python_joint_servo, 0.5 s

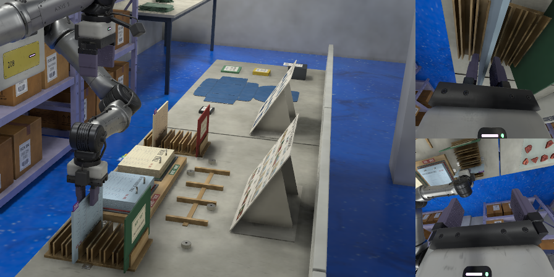R joints 106 60 -82 119 108 -105 62, 420 -280 540, 0 0 -100, 0 -100 0, 94. L joints 49 -6 -86 87 49 -95 1, 346 -159 148, 0 0 -100, 100 2 0, 25. Torso joints 498. Base. Camera 920 -1575 862, -17 93 -33, 98 20 6
right.servo_j([1.849, 1.040, -1.430, 2.070, 1.885, -1.831, 1.082])
right.gripper.move(0.094)
left.servo_j([0.855, -0.098, -1.506, 1.522, 0.849, -1.654, 0.013])
left.gripper.move(0.025)
torso.move(0.498)
base.move(0.000, 0.000, 0.000)

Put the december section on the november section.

left.gripper.move(0.000)
